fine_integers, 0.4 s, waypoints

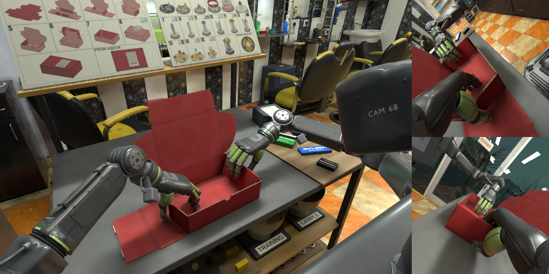R 480 -121 900, -5 47 -88, -8 88 48, 31, tips 15 24 124, 21 69 125, 4 70 125, -12 70 121, -27 72 110. L 454 102 878, 1 2 -100, 1 100 2, 71, tips 15 -4 125, 21 -89 125, 4 -91 125, -13 -90 121, -28 -92 108. Base. Camera 11 252 1366, 77 -41 -49, -49 -87 -3
47961,-12087,89973,1357,-30158,-7626,3078,1479,2384,12448,2120,6937,12502,396,6987,12532,-1232,7012,12126,-2718,7160,10957,45387,10162,87795,219,31309,237,7112,1503,-407,12461,2105,-8944,12540,369,-9095,12514,-1284,-8967,12139,-2771,-9157,10841,0,0,0

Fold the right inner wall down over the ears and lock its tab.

47976,-12068,89960,1354,-30152,-7590,2909,1450,2329,12470,2023,6750,12534,398,6918,12523,-1234,6996,12124,-2719,7154,10959,45328,10399,87024,212,31409,664,6924,1515,-398,12461,2104,-8963,12539,373,-8665,12633,-1289,-9016,12138,-2803,-9224,10799,-7,-13,-1
